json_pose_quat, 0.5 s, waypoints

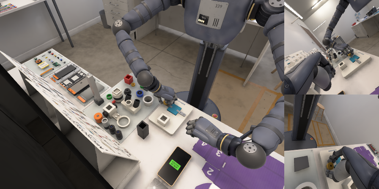R 435 -32 40, 0 0 -100, -64 77 0, 25, tips 15 25 124, 24 61 126, 6 69 125, -10 40 66, -21 39 60. L 571 167 147, -11 -49 -87, 18 85 -50, 0, tips 21 -44 80, 18 -47 124, 6 -44 74, -10 -40 66, -22 -39 60. Base. Camera 942 232 754, -50 -42 -75, -59 80 -5
{"right": {"position": [0.435, -0.032, 0.040], "rotation": [0.000, -0.343, 0.939, 0.001], "gripper": 0.025, "thumb": [0.015, 0.025, 0.124], "index": [0.024, 0.061, 0.126], "middle": [0.006, 0.069, 0.125], "ring": [-0.010, 0.040, 0.066], "little": [-0.021, 0.039, 0.060]}, "left": {"position": [0.571, 0.167, 0.147], "rotation": [0.029, -0.102, -0.961, 0.257], "gripper": 0.000, "thumb": [0.021, -0.044, 0.080], "index": [0.018, -0.047, 0.124], "middle": [0.006, -0.044, 0.074], "ring": [-0.010, -0.040, 0.066], "little": [-0.022, -0.039, 0.060]}, "base": [0.000, 0.000, 0.000]}

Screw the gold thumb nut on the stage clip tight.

{"right": {"rotation": [0.000, -0.342, 0.940, 0.000], "gripper": 0.001, "thumb": [0.018, 0.056, 0.114], "index": [0.021, 0.044, 0.119], "middle": [0.005, 0.053, 0.120], "ring": [-0.010, 0.040, 0.061], "little": [-0.020, 0.039, 0.056]}, "left": {"thumb": [0.022, -0.045, 0.081], "index": [0.017, -0.048, 0.125], "middle": [0.006, -0.043, 0.074]}}
